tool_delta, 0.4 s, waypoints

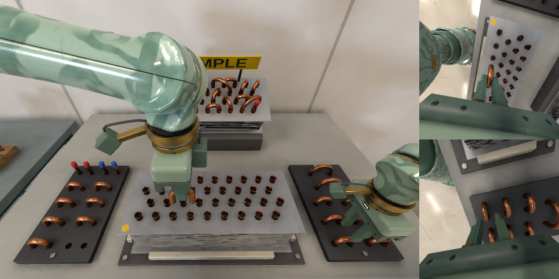R 334 449 199, 0 100 -1, -2 1 100, 26. L -50 293 202, -1 100 0, 0 0 100, 12. Base. Head 0 41. Camera 526, 0 65 76, 100 0 0

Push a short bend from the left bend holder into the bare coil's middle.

R500500500500500500500 L439504508499499499488 B500500500
